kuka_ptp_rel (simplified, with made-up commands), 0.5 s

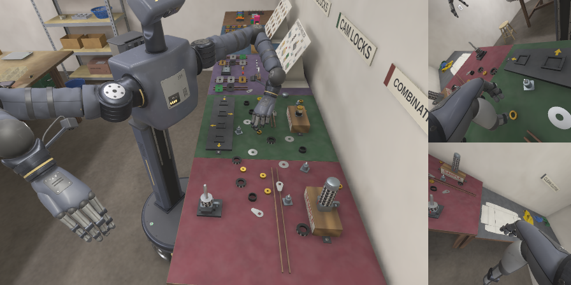R joints 64 124 -51 118 114 -60 -6, 330 -499 274, 0 0 -100, 100 9 0, 96, tips 15 -12 123, 21 106 124, 4 106 125, -13 107 122, -28 104 102. L joints 92 82 -109 126 112 -52 -58, 349 245 60, 0 0 -100, -2 100 0, 31, tips 15 -24 125, 24 -70 125, 6 -70 125, -10 -40 67, -22 -39 60. Torso joints 685. Camera 759 -568 753, -48 58 -66, 79 60 -5

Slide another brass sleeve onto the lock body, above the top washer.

R: PTP_REL {A1 0.01, A2 0.07, A3 0.06, A4 0.11, A5 0.00, A6 -0.01, A7 0.07}
L: PTP_REL {A1 -1.88, A2 1.62, A3 -0.58, A4 -1.76, A5 1.33, A6 0.09, A7 -5.90}
L: GRIP(31.5)
